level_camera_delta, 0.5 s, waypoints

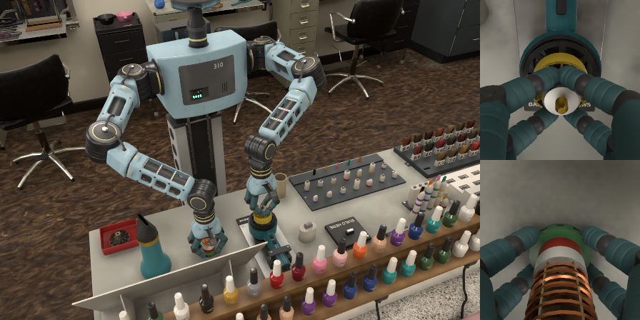R -129 915 756, 0 100 0, -94 0 -35, 32, tips 19 -24 130, 19 24 130, -19 25 131, -19 -24 130. L 39 818 821, 2 100 -7, -94 0 -35, 0, tips 20 5 128, 19 -7 130, -19 -9 129, -19 10 130. Base. Camera 929, -2 61 79, 100 4 0

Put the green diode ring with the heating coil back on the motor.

R500500500500500500486t500510497i500484495m500482494r500518494 L501507497507500503500t498488494i500524486m500522488r500473485 B500500500
